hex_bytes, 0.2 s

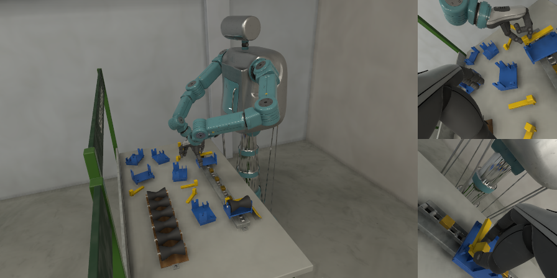R -97 742 1454, 2 100 -6, 96 0 28, 5, tips 16 33 124, 16 61 125, 6 45 62. L -113 657 1205, 0 100 0, 64 0 -77, 96, tips 15 22 118, 21 -115 119, 5 -115 120. Base. Camera 849, -2 42 91, 100 5 0

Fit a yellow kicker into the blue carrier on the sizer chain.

7F380381E800800800FFF800800800800800800800800800800800800800800800000800800800800800800800800800800800800
